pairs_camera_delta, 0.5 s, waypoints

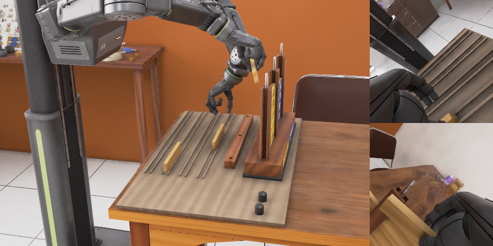R 194 -158 1472, 25 92 30, 96 -22 -15, 6, tips 13 29 104, 20 48 105, 5 47 105, -9 35 48, -18 34 44. L 122 -42 1730, 15 93 35, 95 -4 -30, 31, tips 13 -18 105, 20 -61 105, 5 -61 106, -9 -34 55, -18 -33 50. Base. Camera 1479, -3 -93 -38

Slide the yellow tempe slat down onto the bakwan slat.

R: position x=+49 y=+0 z=-21 rotation rx=+3.0 ry=+11.8 rz=+3.0 grip=-6 thumb thumb_x=+2 thumb_y=+16 thumb_z=-6 index index_x=-2 index_y=-7 index_z=-3 middle middle_x=-1 middle_y=-9 middle_z=-5 ring ring_x=+0 ring_y=+0 ring_z=+0 little little_x=+0 little_y=+1 little_z=-1 | L: position x=+0 y=+0 z=+0 grip=+1 thumb thumb_x=+0 thumb_y=+1 thumb_z=+0 index index_x=+0 index_y=+0 index_z=+0 middle middle_x=+0 middle_y=+0 middle_z=+0 ring ring_x=+0 ring_y=+0 ring_z=-1 little little_x=+1 little_y=+0 little_z=+0 | base forward=+0 left=+0 turn_left=+0.0
